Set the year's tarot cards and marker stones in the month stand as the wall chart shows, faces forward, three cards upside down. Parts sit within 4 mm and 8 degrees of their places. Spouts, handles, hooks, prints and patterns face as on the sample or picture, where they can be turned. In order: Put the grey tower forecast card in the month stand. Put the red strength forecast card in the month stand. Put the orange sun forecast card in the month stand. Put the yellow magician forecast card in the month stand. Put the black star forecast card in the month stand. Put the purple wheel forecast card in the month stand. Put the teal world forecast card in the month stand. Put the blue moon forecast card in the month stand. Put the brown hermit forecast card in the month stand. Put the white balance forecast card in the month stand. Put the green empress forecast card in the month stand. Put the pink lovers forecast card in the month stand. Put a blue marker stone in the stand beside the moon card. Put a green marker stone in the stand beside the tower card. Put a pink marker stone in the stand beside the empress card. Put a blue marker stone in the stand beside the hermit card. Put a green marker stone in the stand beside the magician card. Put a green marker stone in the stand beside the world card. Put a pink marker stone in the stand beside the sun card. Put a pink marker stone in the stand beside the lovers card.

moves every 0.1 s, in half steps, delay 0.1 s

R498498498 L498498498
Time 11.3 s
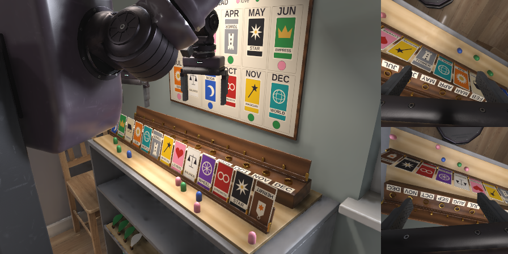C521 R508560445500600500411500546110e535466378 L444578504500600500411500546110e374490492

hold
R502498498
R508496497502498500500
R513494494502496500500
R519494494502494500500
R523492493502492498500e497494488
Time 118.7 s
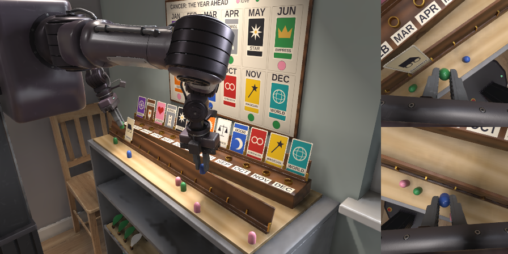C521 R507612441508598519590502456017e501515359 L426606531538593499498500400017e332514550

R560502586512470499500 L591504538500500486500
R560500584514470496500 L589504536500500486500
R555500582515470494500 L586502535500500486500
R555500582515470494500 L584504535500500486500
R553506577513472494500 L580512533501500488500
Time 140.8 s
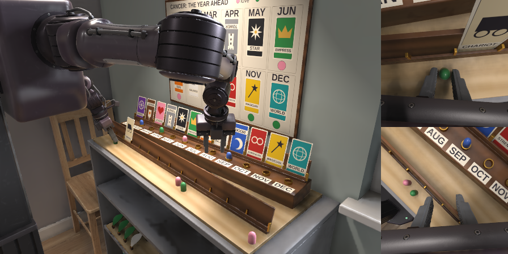C521 R515600446500594534600500498038e497514353 L409634551530594516549500413018e328521548

hold
hold
L500486500
L500470500
L498446498
L498426496
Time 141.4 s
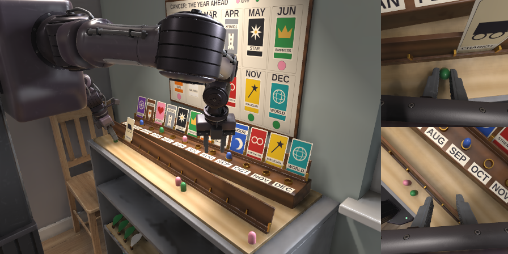C521 R515600446500594534600500498038e497514353 L409631552530594516548500413017e327520548

L507414493
L519416488500504500500
L547440473500508498500
L574466456500512496500
R500500500 L589480446501514494500e589496536
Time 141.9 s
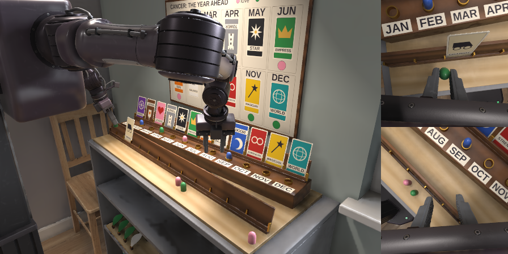C521 R515600445501594534600500498038e497514353 L414611548531594515546499411017e324516546

L591484446501514494500
L589486446499516494500
L586486444499516494500
L584486442501514494500
L584484444501514492500e597500507
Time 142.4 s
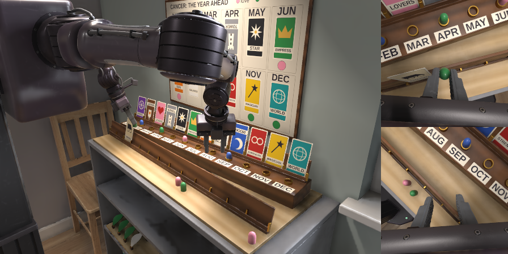C521 R516600446500594534600500498038e497514353 L439607534538592511533498406017e348516555

Re502500504 L587484446501514492500e595498500
L587484446501514494500e592502494
L589484446501516492500e589502486
L587488446501516492500e585506483
L587484446501514492500e584504475
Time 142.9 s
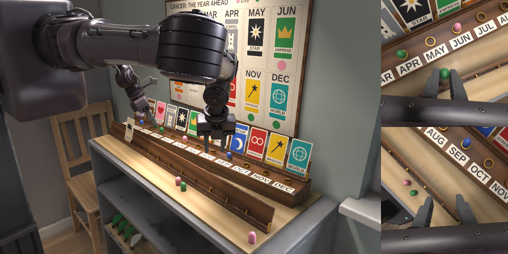C521 R516600445500594534600500498038e497514353 L464603519545589506519497402017e374517555

L584484444501514492500
L583486447503514492500
L585484448503514492500
L583484449501512492500
L575484451501512494500
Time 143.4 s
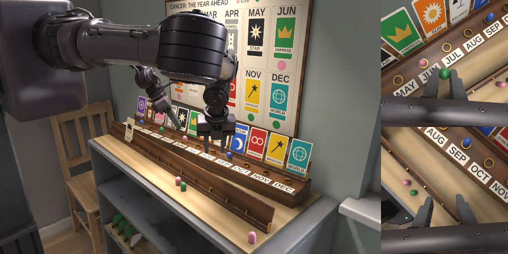C521 R516600445500594534600500498038e497514353 L489600504551586502506499400017e396518547

L554488464501510494500
L532492478502506496500
L513496491
hold
hold
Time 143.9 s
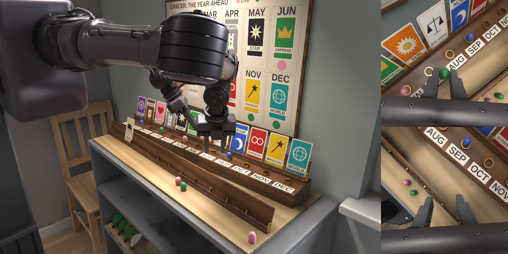C521 R516600445500594534600500498038e497514353 L503597496554584499498500400017e406518540

hold
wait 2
L496498500
hold
hold
B500498500
